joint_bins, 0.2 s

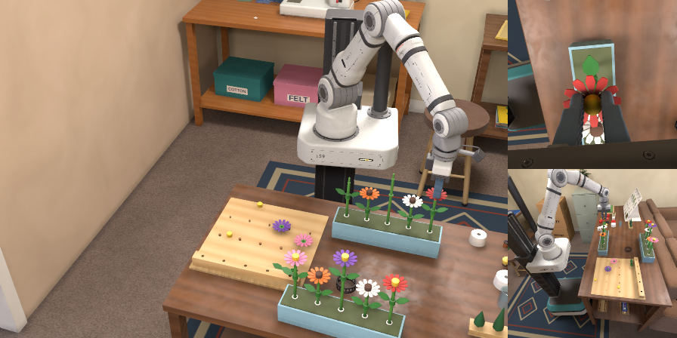R joints -34 28 94 0 58 -47, 519 312 216, 0 0 -100, 99 -15 0, 17. Torso joints 520. Base. Camera 1943 80 1279, -80 -16 -58, -18 98 -3

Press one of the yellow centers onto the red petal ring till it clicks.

128 128 127 127 130 128 62 128 128 128 128
